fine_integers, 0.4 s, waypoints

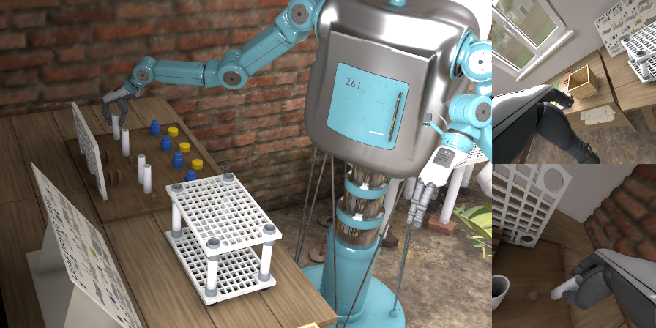R 259 -788 73, -1 0 -100, 35 -94 -1, 15, tips 15 30 124, 22 62 126, 4 58 126. L 387 272 310, 0 0 -100, -100 0 0, 96, tips 15 12 123, 21 -106 124, 4 -106 125. Base. Camera 1481 524 1037, -71 -46 -53, -58 81 7
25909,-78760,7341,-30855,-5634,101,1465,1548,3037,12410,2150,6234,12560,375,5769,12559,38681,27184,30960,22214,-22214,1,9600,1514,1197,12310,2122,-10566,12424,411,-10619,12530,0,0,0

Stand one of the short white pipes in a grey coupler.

25992,-78581,10466,-30842,-5700,103,41,1543,3855,12188,2063,5748,12416,395,5477,12433,38680,27186,30961,22214,-22214,1,9600,1512,1197,12310,2122,-10566,12424,411,-10619,12530,-3,-8,0
